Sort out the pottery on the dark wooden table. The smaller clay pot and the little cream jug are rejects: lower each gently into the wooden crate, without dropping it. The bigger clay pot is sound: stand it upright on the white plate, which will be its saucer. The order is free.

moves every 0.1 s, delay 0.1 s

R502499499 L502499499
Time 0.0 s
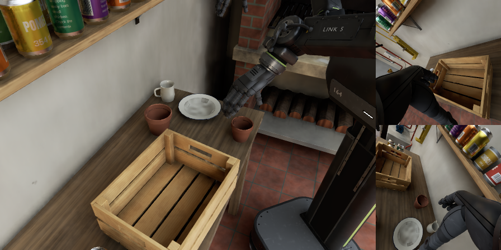C541 R540589503500600500406500466081t513490603i518589604m503590605r489590602l476588586e626570539 L534610394500600500594500534081t513510603i518411604m503410605r489410602l476412586e600544342

R502506497500499500500t500506501i500494501m500494500r500494500l500496502 L501499493
R503516494500497501500t500511501i500489501m500488500r500488500l500491504 L499500483500498500500
R504531490499492501500t500511501i500488501m500488500r500488500 L498500476
R506545486498487502500t500512500i500489500m500488500r500489500 L497500474500497500500
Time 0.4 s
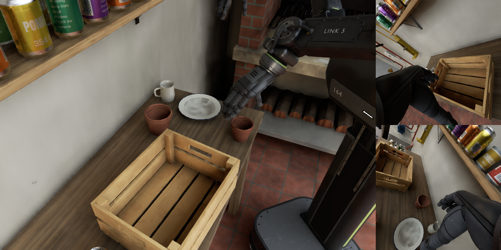C541 R540592502499600500407500464071t513497605i518581606m503582605r490582602l476582589e626571540 L534610391500600500594500535081t513510603i518411604m503410605r489410602l476412586e601545341

R507556482497482503500t500512500i500489500m500488500r500488500l501493503 L499499480
R508562481496479503500t500512500i500489500m500488500r500488500l501489502 L500499488
R508564481496477503500t500513500i500489500m500488500r500488500l500484502
R510564480496477503500t500505500i500498500m500499500r500495500l500491500
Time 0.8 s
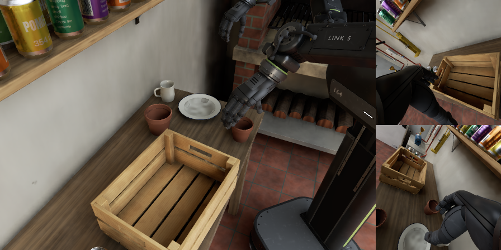C541 R542612496497600496417495445044t513511605i518567606m503567605r490568602l477571592e629579541 L533610385500600500593500537081t513510603i518411604m503410605r489410602l476412586e602546337

R513563479496477504500t501516497i500493499m500497499r500495500l500495500
R517562478496477504500t500501500i500497500m500497500l500500499
R521561477496477504500t500504499i500496499m500497499l500498500
R524559476497477503500t501513497i500490498m500493499
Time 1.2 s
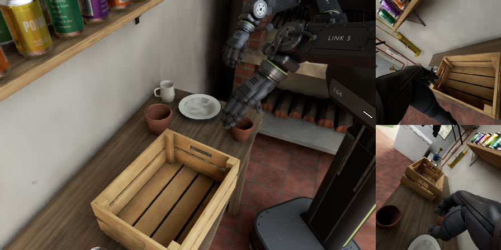C541 R546634489494599490436488424028t513521604i518561605m503563605r490562602l477564592e629586543 L533610384500600500593500537081t513510603i518411604m503410605r489410602l476412586e602546336

R526559476497476503500t500501500i500498500m500499500
R526558476497476503500t501509498i500495499m500497500
R525558478496479503500t499490502i500505501m500502501
R523556480497483503500
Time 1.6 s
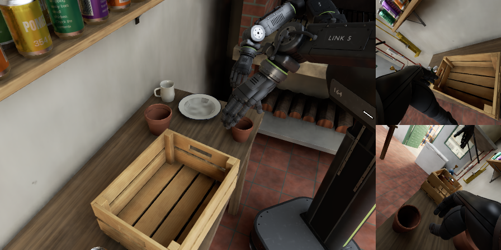C541 R554656480494599484460483410018t513527603i518556604m503559605r490561602l477563592e625591544 L533610384500600500593500537081t513510603i518411604m503410605r489410602l476412586e602546336

R518548485498488502500
R512537490
R507523496
R504511498
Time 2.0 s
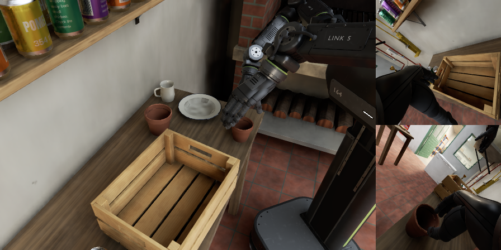C541 R559672475494598480473480406030t512518604i518560605m503561605r490561602l477563592e617596545 L533610384500600500593500537081t513510603i518411604m503410605r489410602l476412586e602546336

hold
hold
hold
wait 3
R502498499 L503499499
